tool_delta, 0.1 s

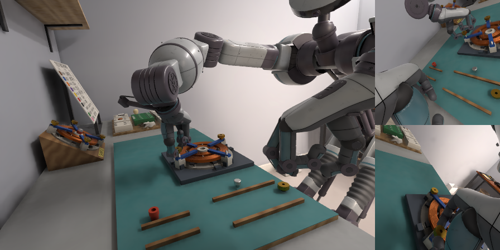R -47 238 599, -1 100 6, 40 -5 92, 9, tips 24 37 133, 26 77 135, 9 55 78. L 187 188 316, 0 100 0, 98 0 -20, 17, tips 24 -32 133, 26 -84 135, 9 -54 93. Base. Camera 313, -2 25 97, 100 9 0

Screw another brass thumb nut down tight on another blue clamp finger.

R500500503500501500491t501507497i501492497m500500500 L500500500500500500499t500500500i500500500m500500499 B500500500
